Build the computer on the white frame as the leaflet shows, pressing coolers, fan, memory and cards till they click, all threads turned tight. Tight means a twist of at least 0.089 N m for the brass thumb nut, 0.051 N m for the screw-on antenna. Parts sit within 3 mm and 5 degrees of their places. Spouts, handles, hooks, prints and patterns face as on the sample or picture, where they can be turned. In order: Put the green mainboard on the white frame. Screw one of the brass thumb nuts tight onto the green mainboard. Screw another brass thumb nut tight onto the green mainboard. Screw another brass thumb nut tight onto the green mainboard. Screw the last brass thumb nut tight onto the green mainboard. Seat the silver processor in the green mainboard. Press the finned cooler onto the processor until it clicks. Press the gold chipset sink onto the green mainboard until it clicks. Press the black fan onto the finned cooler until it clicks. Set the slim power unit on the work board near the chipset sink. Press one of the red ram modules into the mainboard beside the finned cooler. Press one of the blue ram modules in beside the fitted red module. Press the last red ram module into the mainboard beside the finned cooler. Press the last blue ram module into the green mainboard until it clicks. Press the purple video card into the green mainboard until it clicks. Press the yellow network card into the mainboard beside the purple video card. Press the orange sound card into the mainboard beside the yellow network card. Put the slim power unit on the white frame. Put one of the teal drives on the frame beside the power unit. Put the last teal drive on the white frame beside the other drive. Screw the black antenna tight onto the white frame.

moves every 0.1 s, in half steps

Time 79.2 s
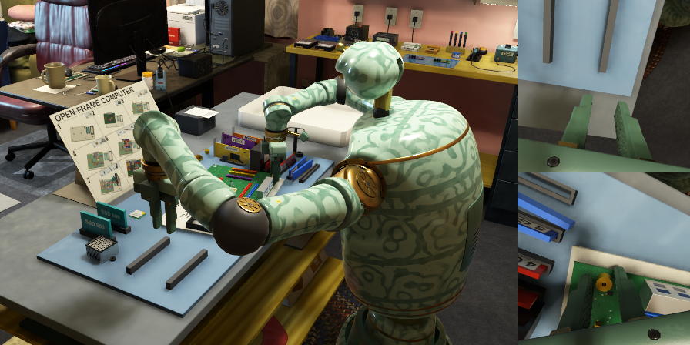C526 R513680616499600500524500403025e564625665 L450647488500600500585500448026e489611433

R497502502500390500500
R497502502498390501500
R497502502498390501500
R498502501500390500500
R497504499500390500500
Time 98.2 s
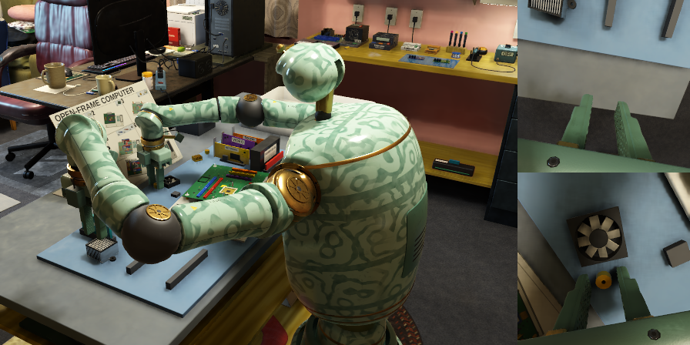C526 R422685609500600500573500431030e491627615 L416648481500600500585500447026e454612427

hold
hold
hold
R488504502499500498470
hold
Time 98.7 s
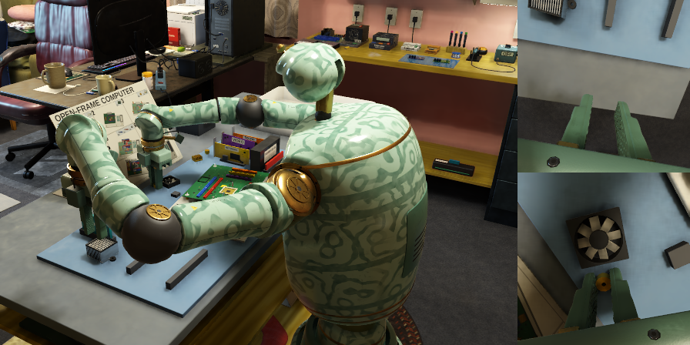C526 R422686609500600500573500431015e491628614 L416648481500600500585500447026e454612427

R489504501
hold
hold
hold
R488476502
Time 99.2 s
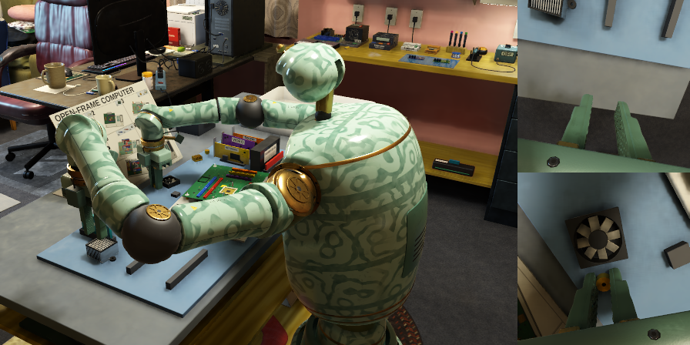C526 R422686609500600500573500431015e491628614 L416648481500600500585500447026e454612427

R489452501500498500500
R496452497500490500500
R507470492499478498500
R521480481499458498500
R536482471499438498500e536466569
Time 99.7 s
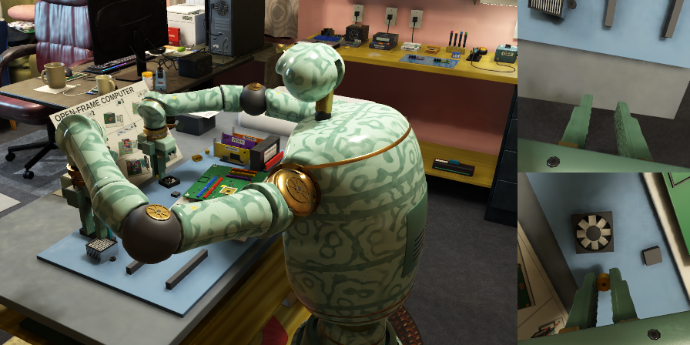C526 R426675606500600501586501450015e494620619 L415648481500600500585500447026e454612427

R547484462497420499500e538466568
R553490456497410499500
R557496454499408498500
R555498455499410498500
R552504457499416498500
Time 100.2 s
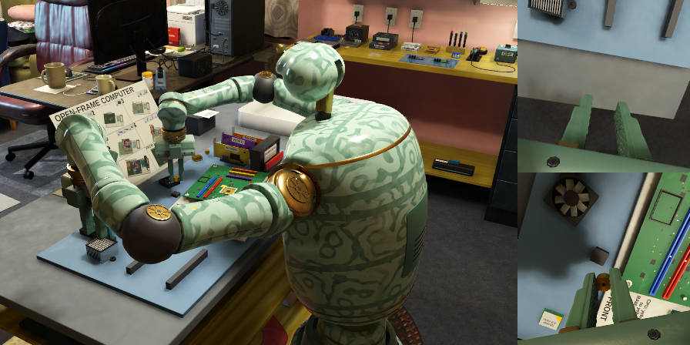C526 R442672594499600500596501527015e501614631 L416648481500600500585500447026e454612427

R544510464499426498500
R531514473499446498500
R518514483497466499500
R507514492497484499500
R499514498
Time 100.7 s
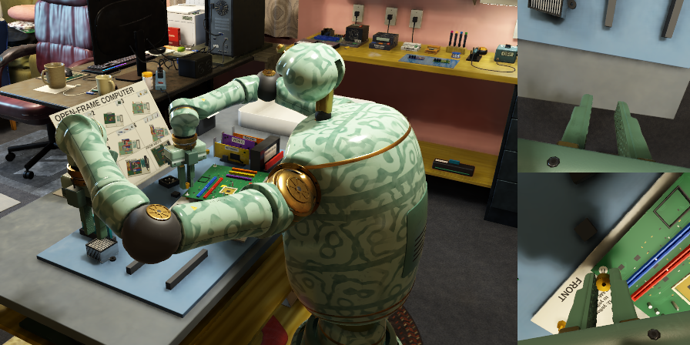C526 R448675589499600499581501559015e503614634 L416648481500600500585500447026e454612427

hold
hold
hold
R496506500
R496510500
R497512499
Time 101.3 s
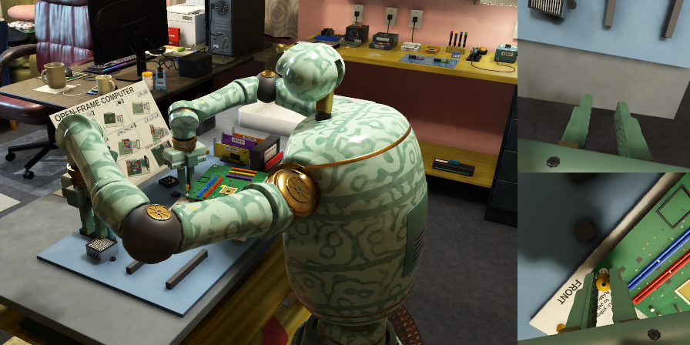C526 R448677589499600499581501559015e503615634 L416648481500600500585500447026e454612427

R497510499502500499500
R496510500
R496512500
R496514500
R497514502
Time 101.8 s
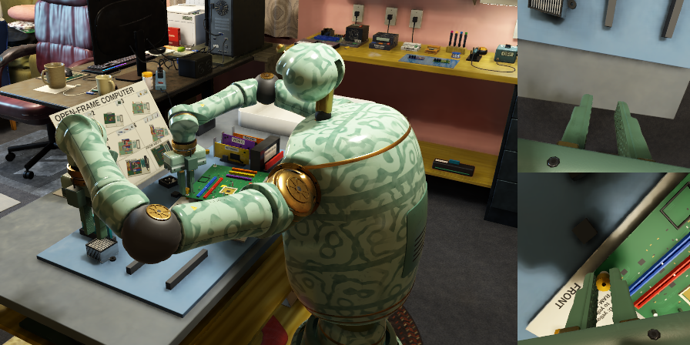C526 R448679588499600500581501559015e502616633 L416648481500600500585500447026e454612427

R497512502
R498510501
R496508500
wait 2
R496508500499546498500
R496508500499592498500
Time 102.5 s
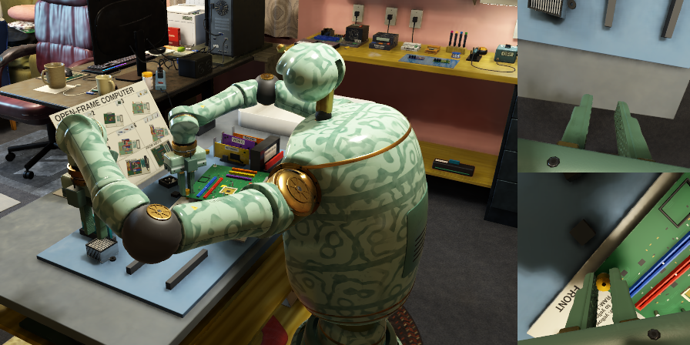C526 R448680588500600500587500549015e502617634 L416647481500600500585500447026e454612427

R496508500500612500500e507514512
R496508500500614500500
R496508500500614500500
R496508500500614500500
R496508500500614500500
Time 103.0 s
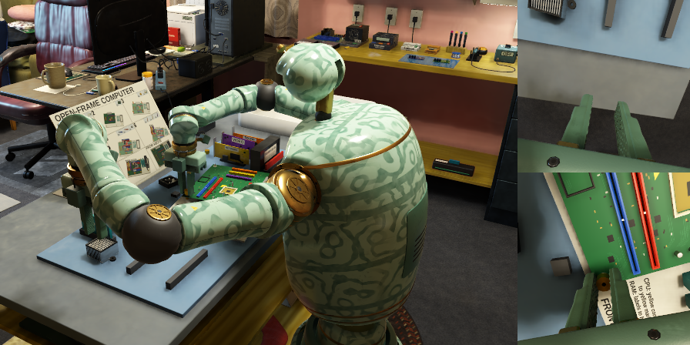C526 R448680589500600500587500451015e502622634 L416647481500600500585500447026e454612427

R496508500500614500500
R496508500500614500500
R496508500500614500500
R496508500500614500500e507522508
R494508501500614500500e506524506
